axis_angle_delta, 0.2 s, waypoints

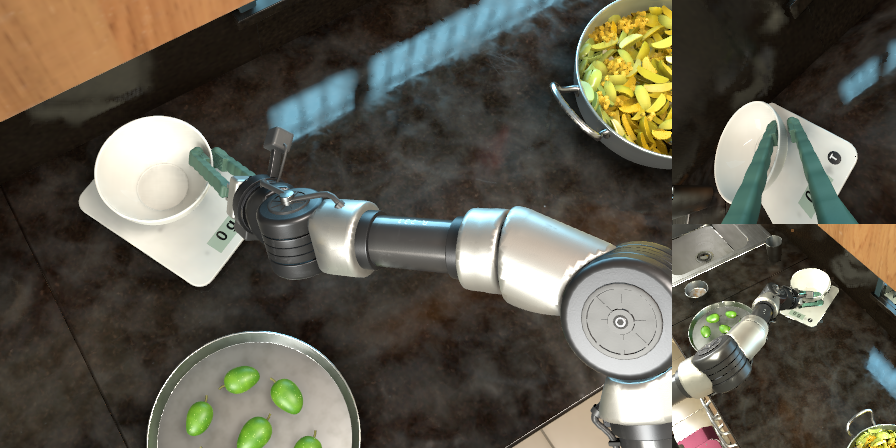R 837 92 973, 79 9 -61, -25 -86 -45, 10. Camera 340 198 1948, 32 -19 -93, -51 -86 0

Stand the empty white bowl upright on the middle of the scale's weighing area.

position: 0.0 0.0 -0.6; rotation: 0.94 -0.32 0.09 0.3; gripper: 0.0
